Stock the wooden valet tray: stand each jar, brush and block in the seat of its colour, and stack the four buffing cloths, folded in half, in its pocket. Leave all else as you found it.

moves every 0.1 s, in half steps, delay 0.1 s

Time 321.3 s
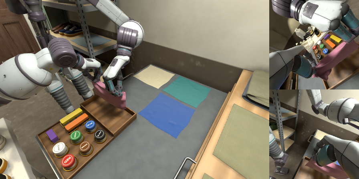C540 R437602399485598514567500574000t523566648i530581653m506565652e330586333 L474602372519597483567500574000t524444652i530424653m506439655e490567509

R470504465e456474479 L470504465499500498500
R469506466e455474480 L469504466
R470504465e456472479 L469502466
R469506466e456472479 L468504464
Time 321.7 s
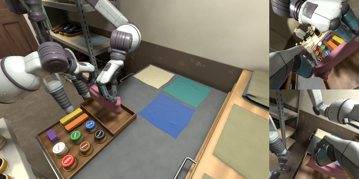C540 R431603392485598514567500574000t523566648i530581653m506565652e321581330 L468604365519597483567500574000t524444652i530424653m506439655e489570501

R469506466e457470481 L469508466
R470508467e457470484 L470508465
R474516469e460474489 L475516471
R480530478 L480530478
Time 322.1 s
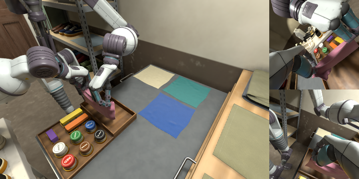C540 R425604385485598514567500574000t523566648i530581653m506565652e312575326 L462605358519597483567500574000t524444652i530424653m506439655e487573493

R489540488 L490542490
R500542497 L500542497
R506544508497500500500 L509544509501500502500
R511542516496500498500 L513542515
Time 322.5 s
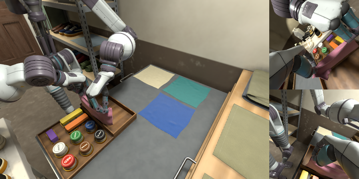C540 R422611381484598514567500574000t523566648i530581653m506565652e308573326 L459612355519597483567500574000t524444652i530424653m506439655e484576491

R517538520497500495500 L519536521502500503500
R519534523497500495500 L522534524502500503500
R523530526497500495500 L524532524503500505500
R524530527497500495500 L524532524505500507500
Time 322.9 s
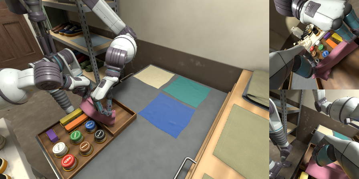C540 R425619385486598512567500574000t523566648i530581653m506565652e309577330 L462619359517597484567500574000t524444652i530424653m506439655e483576495

R523530526497500495500 L524530524505500507500
R521530527497500495500e513526532 L526530526506500505500
R523532526495500496500 L526532526506500505500
R521532527494500495500 L526530523506500505500
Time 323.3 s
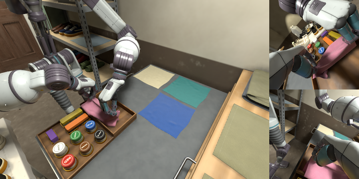C540 R430625390489599510567500574000t523566648i530581653m506565652e312582336 L467626364513598488567500574000t524444652i530424653m506439655e484575499

R523532526495500493500 L524532524506500505500
R522532524494500492500 L523532523507500507500
R519534523494500492500 L523536523509500509500
R517534525493500493500 L523536518510500510500
